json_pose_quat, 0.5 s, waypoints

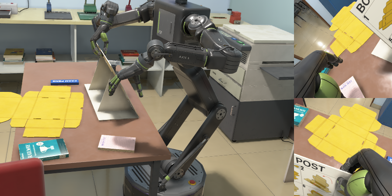R 437 5 254, -21 44 -87, 93 -20 -32, 0, tips 16 44 122, 21 56 124, 4 56 124, -13 56 122, -27 58 109. L 473 351 195, 0 1 -100, -82 58 0, 96, tips 15 12 123, 21 -106 124, 4 -106 125, -13 -107 122, -28 -104 102. Base. Camera 1053 1533 762, -45 -79 -40, -88 47 8
{"right": {"position": [0.437, 0.005, 0.254], "rotation": [0.246, -0.772, -0.583, -0.052], "gripper": 0.000, "thumb": [0.016, 0.044, 0.122], "index": [0.021, 0.056, 0.124], "middle": [0.004, 0.056, 0.124], "ring": [-0.013, 0.056, 0.122], "little": [-0.027, 0.058, 0.109]}, "left": {"position": [0.473, 0.351, 0.195], "rotation": [0.002, -0.460, 0.888, 0.003], "gripper": 0.096, "thumb": [0.015, 0.012, 0.123], "index": [0.021, -0.106, 0.124], "middle": [0.004, -0.106, 0.125], "ring": [-0.013, -0.107, 0.122], "little": [-0.028, -0.104, 0.102]}, "base": [0.000, 0.000, 0.000]}

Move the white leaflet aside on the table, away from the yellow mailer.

{"right": {"position": [0.445, 0.003, 0.293], "rotation": [0.246, -0.773, -0.583, -0.050], "thumb": [0.019, 0.067, 0.109], "index": [0.020, 0.040, 0.117], "middle": [0.005, 0.049, 0.121], "ring": [-0.012, 0.052, 0.120], "little": [-0.027, 0.057, 0.109]}, "left": {"position": [0.473, 0.351, 0.196]}}
